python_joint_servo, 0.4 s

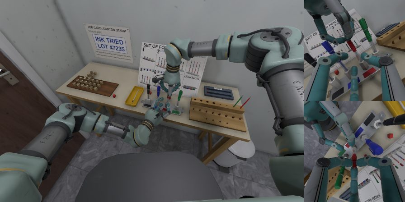R joints 103 21 -116 81 -99 84 -140, 569 -122 131, 0 0 -100, 99 -17 0, 10, tips 0 -13 132, 12 7 132, -11 6 132. L joints 65 15 -119 102 -21 -83 -128, 535 -90 83, 82 -57 0, -57 -82 0, 37, tips 0 26 146, 23 -13 147, -23 -13 146. Torso joints 362. Base. Camera 105 -4 594, 66 -3 -75, -5 -100 0
right.servo_j([1.794, 0.366, -2.022, 1.411, -1.725, 1.475, -2.448])
right.gripper.move(0.010)
right.move_thumb(0.000, -0.013, 0.132)
right.move_index(0.012, 0.007, 0.132)
right.move_middle(-0.011, 0.006, 0.132)
left.servo_j([1.142, 0.262, -2.081, 1.783, -0.374, -1.442, -2.234])
left.gripper.move(0.037)
left.move_thumb(0.000, 0.026, 0.146)
left.move_index(0.023, -0.013, 0.147)
left.move_middle(-0.023, -0.013, 0.146)
torso.move(0.362)
base.move(0.000, 0.000, 0.000)

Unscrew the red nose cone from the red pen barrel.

right.servo_j([1.807, 0.369, -2.010, 1.410, -1.727, 1.502, -2.207])
right.gripper.move(0.012)
right.move_thumb(0.000, -0.014, 0.132)
right.move_middle(-0.013, 0.007, 0.132)
left.move_thumb(0.000, 0.027, 0.146)
left.move_middle(-0.024, -0.013, 0.146)
